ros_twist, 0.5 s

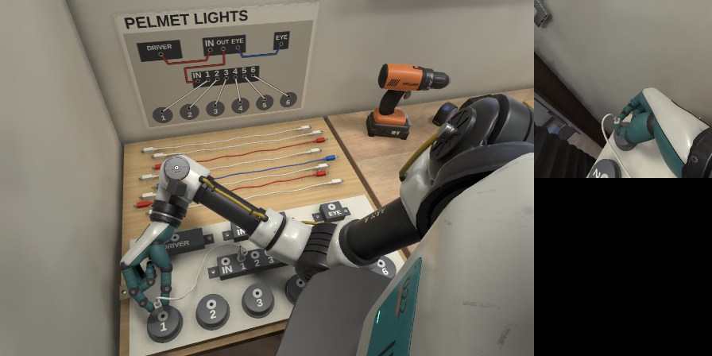R 377 -35 91, -64 56 -53, 64 77 3, 1, tips 14 35 124, 16 58 125, 6 44 67, -10 41 60, -21 40 54. Base. Camera 131 105 677, 24 -62 -74, -91 -40 4

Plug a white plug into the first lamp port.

twist: {linear: {x: 0.000, y: -0.001, z: -0.027}, angular: {x: 0.00, y: 0.00, z: 0.00}}
gripper: {position: 0.000}
thumb: {thumb_x: 0.000, thumb_y: 0.000, thumb_z: 0.000}
index: {index_x: 0.000, index_y: 0.000, index_z: 0.000}
middle: {middle_x: 0.000, middle_y: 0.000, middle_z: 0.000}
ring: {ring_x: 0.000, ring_y: 0.000, ring_z: 0.000}
little: {little_x: 0.000, little_y: 0.000, little_z: 0.000}
cmd_vel: {linear: {x: 0.000, y: 0.000}, angular: {z: 0.000}}
